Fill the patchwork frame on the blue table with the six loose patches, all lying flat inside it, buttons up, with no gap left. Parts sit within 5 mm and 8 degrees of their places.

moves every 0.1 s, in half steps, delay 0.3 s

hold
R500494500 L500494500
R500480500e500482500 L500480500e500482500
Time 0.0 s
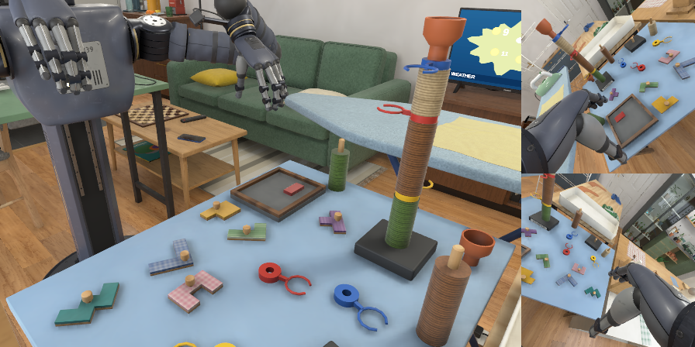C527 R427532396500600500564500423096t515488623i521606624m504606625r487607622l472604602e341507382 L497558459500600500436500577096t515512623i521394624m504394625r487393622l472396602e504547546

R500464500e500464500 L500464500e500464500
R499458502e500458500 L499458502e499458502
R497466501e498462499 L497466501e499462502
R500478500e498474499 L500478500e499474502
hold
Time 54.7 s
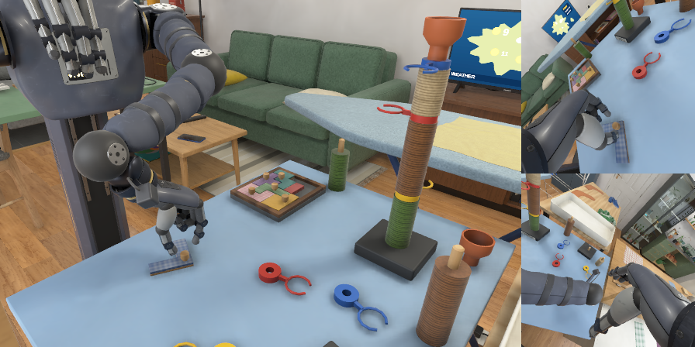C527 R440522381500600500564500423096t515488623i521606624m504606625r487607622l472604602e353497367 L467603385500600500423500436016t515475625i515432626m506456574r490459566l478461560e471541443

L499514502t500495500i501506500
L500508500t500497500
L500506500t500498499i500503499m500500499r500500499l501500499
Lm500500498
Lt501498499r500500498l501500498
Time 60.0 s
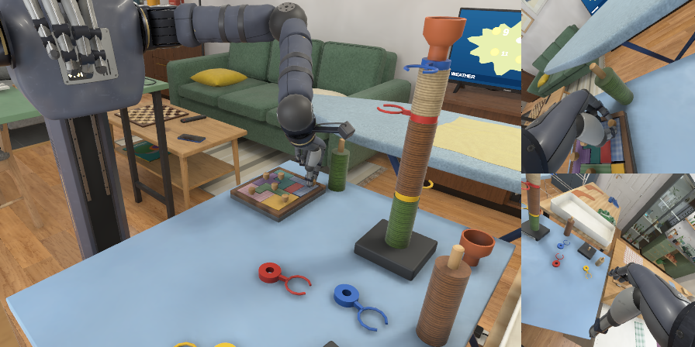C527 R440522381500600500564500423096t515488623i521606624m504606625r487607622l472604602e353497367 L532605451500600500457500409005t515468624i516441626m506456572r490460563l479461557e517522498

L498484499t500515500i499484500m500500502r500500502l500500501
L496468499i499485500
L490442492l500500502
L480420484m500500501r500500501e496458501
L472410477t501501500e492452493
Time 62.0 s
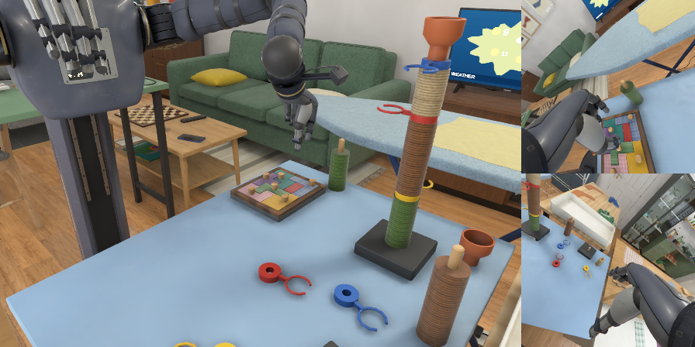C527 R440522381500600500564500423096t515488623i521606624m504606625r487607622l472604602e353497367 L524577445500600500457500410032t515486624i515421626m506456574r490460566l479461560e514505496

hold
hold
hold
hold
hold
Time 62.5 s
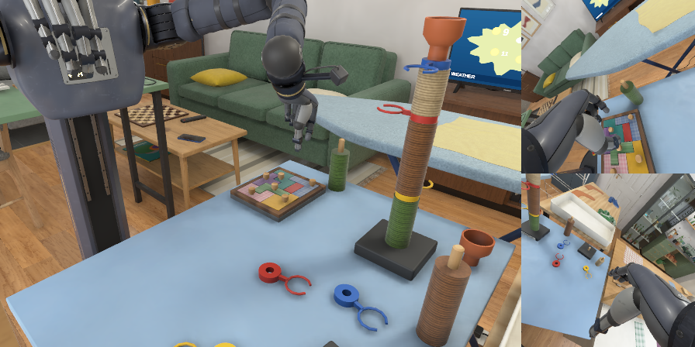C527 R440522381500600500564500423096t515488623i521606624m504606625r487607622l472604602e353497367 L524577445500600500457500410032t515486624i515421626m506456574r490460566l479461560e514505496

done
